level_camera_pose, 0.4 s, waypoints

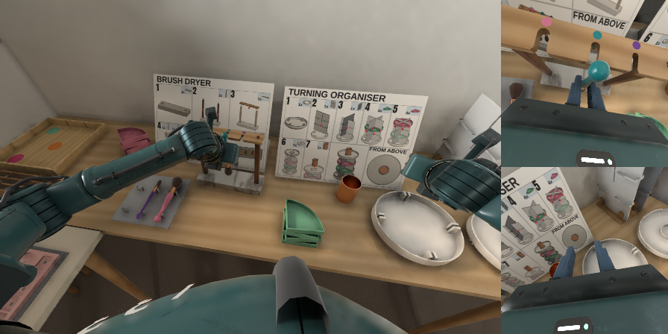R 404 363 342, 45 57 68, 83 2 -56, 37. L -68 428 454, 16 78 60, 97 0 -26, 12. Base. Head 10 46. Camera 575, 0 72 70, 100 0 0
R601591335545557568583502444037 L483607363516578560597500474012 B500500500 E500500

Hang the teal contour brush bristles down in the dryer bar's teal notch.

L483607365516577561597500475000 E499499
